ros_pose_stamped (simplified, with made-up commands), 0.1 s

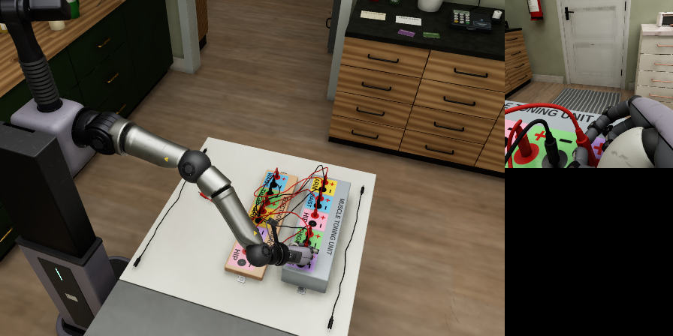R 90 -771 97, 78 -5 -62, -6 -100 1, 2, tips 16 28 90, 16 47 91, 6 38 52, -8 37 47. Base. Camera -706 -878 1185, 68 24 -69, 34 -94 1
pose: {position: {x: 0.0902, y: -0.7714, z: 0.0969}, orientation: {x: 0.900, y: -0.022, z: 0.434, w: 0.019}}
gripper: {position: 0.0017}
thumb: {thumb_x: 0.0164, thumb_y: 0.0281, thumb_z: 0.0903}
index: {index_x: 0.0161, index_y: 0.0469, index_z: 0.0911}
middle: {middle_x: 0.0057, middle_y: 0.0379, middle_z: 0.0525}
ring: {ring_x: -0.0084, ring_y: 0.0368, ring_z: 0.0468}
base: {forward: 0.0000, left: 0.0000, turn_left: 0.000}

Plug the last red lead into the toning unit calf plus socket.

pose: {position: {x: 0.0879, y: -0.7703, z: 0.0953}, orientation: {x: 0.890, y: -0.022, z: 0.456, w: 0.018}}
gripper: {position: 0.0004}
thumb: {thumb_x: 0.0164, thumb_y: 0.0391, thumb_z: 0.0853}
index: {index_x: 0.0174, index_y: 0.0352, index_z: 0.0834}
middle: {middle_x: 0.0058, middle_y: 0.0379, middle_z: 0.0526}
base: {forward: 0.0001, left: 0.0000, turn_left: 0.000}
